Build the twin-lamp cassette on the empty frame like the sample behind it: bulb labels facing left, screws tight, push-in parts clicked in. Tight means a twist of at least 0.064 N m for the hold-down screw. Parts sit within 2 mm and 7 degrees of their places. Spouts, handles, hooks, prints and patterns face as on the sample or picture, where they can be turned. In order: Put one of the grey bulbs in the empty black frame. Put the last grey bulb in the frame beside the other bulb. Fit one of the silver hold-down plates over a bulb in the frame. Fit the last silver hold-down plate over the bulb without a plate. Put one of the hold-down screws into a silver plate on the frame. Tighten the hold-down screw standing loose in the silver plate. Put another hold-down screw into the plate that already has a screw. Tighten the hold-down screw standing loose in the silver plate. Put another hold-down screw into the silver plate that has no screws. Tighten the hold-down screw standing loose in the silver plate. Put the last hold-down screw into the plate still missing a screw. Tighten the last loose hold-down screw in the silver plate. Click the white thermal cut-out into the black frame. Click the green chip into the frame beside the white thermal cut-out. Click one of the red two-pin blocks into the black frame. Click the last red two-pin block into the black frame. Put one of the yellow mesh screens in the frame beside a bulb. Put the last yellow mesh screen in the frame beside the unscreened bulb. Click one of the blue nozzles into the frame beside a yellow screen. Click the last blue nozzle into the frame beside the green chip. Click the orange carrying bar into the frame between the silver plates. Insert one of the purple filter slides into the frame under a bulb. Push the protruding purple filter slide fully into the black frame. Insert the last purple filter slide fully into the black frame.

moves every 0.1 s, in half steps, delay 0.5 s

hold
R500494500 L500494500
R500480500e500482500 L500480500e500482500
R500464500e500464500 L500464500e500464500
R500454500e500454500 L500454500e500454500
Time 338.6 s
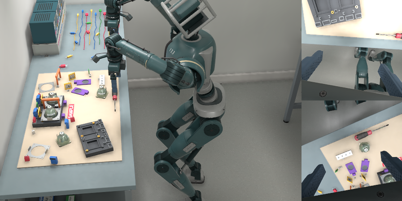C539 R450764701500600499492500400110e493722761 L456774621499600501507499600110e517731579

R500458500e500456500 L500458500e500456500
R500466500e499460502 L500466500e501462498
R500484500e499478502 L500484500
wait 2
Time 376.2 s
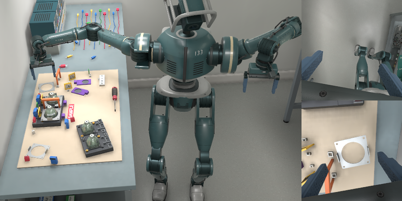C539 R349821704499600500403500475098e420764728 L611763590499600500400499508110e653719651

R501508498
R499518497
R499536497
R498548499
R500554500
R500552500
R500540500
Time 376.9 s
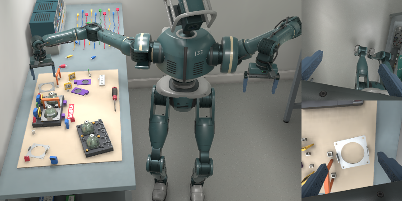C539 R349822704499600500403500475098e419765728 L611763590499600499400499508110e653719651

R500526500
R500512500
R500504500
hold
R500500500502500501483
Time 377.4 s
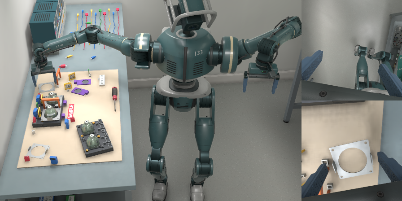C539 R348835704500600500403500475098e419769727 L610763590499600499400499508110e653719651

hold
hold
hold
hold
R500500500500500500495
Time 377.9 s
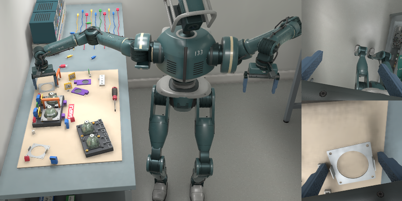C539 R348837704500600500403500475097e419769727 L610763590499600499400499508110e653719651

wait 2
R500484500e501504503
R500466500e503492504
R503436499e503480506 Le502492501
R506414492498498499500e505468507 Le502494501
R518408478498488499500e509470509
R532414461500478500500e510470510 Le500506500
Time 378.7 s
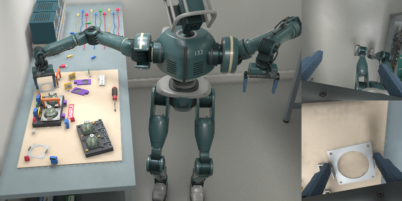C539 R348836704499600501403499475085e419769727 L610763590499600499400499508110e653720651

R549440438501468498500e513482514
R564466419500458500500
R576492405500450500500
R582498397501448498500
R584500393499446497500e490504488
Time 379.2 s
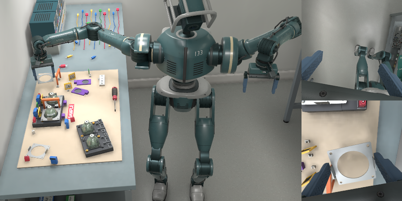C539 R353814698499600501406499465085e421763729 L610763590499600499400499508110e653720651

R585500391499444497500e484510480
R586498394498444499500
R586498394498444499500
R586500394498446499500
R584500393501446498500e461506436
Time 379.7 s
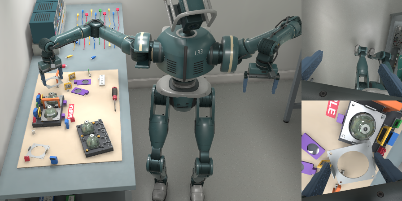C539 R371812675499600501427500431085e421761730 L611763590499600500400499508110e654719651

R584500393501444498500e458514426
R583500395500446500500
R583500395498446499500
R584506398500446500500
R579512404498450499500
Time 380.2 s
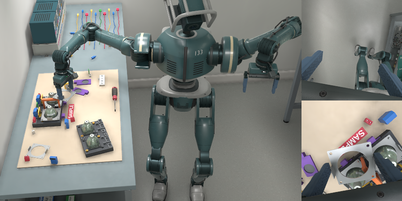C539 R393812648499600500469500405085e414762719 L611763590499600499400499508110e653719651

R567520418498458499500
R548532440498470499500
R532542458500478500500
R516544479500488500500
R506540492
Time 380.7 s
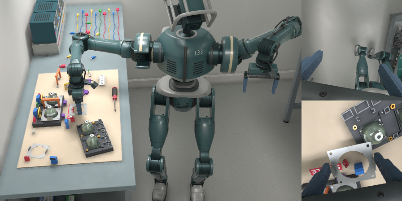C539 R416813619499600500520500402085e405764694 L611763590499600500400499508110e654719651

R501528498
R500516500
R500506500
R499502502
hold
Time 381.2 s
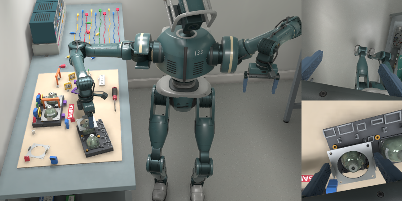C539 R422823611500600500534500406085e404766683 L610763590499600499400499508110e654719651

hold
R500504500
R500510500
R500512500
R500510500
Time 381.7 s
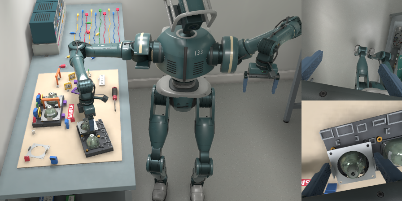C539 R422825611500600500534500406085e404766684 L610763590499600499400499508110e654719651

R500506500
hold
hold
hold
R500502500
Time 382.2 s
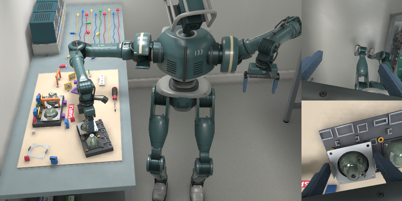C539 R422827611500600500533500406085e404767683 L610763590499600499400499508110e654719651

R500506500
R502510501
R500510500
R500510500
R500510500
R500508500
hold
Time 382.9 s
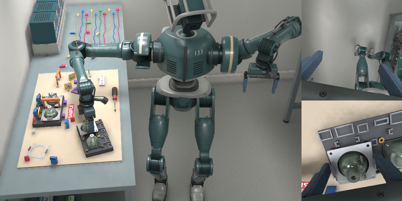C539 R422828611500600500533500406085e404767683 L610763590499600499400499508110e654719651

hold
R500500500
hold
hold
hold
